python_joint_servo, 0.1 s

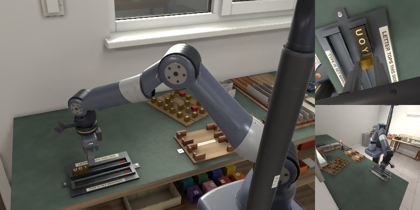R joints -52 54 59 0 67 141, 413 453 61, 0 -1 -100, 100 2 0, 23. Torso joints 410. Base. Camera -387 526 728, 80 -32 -50, -36 -93 1
arm.servo_j([-0.909, 0.941, 1.030, -0.002, 1.176, 2.459])
arm.gripper.move(0.023)
torso.move(0.410)
base.move(0.000, 0.000, 0.000)

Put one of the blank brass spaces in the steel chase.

arm.servo_j([-0.909, 0.943, 1.035, -0.001, 1.166, 2.458])
arm.gripper.move(0.000)
